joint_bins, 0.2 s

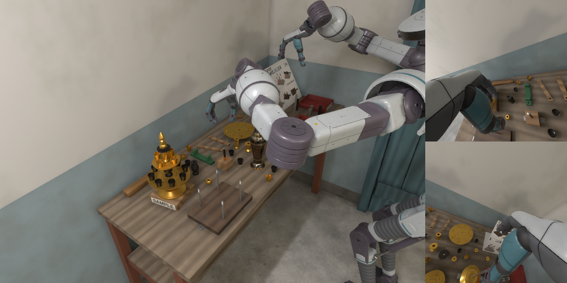R joints 116 15 -62 109 59 -115 78, 644 107 464, 0 0 -100, 100 0 0, 119, tips 21 -14 152, 30 130 154, 6 130 155. L joints -2 94 36 118 62 -88 76, 604 566 322, -2 0 -100, -68 -74 2, 49, tips 22 -24 153, 30 -93 155, 6 -93 154. Torso joints 457. Base. Camera -350 1235 983, 70 -44 -56, -57 -82 -7

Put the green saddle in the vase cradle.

128 128 128 128 128 128 128 255 128 128 128 128 128 128 128 128 128 102 153 125 111 130 140 170 102 128 127 128 128 128 128 128 127 128 128 128 128 128
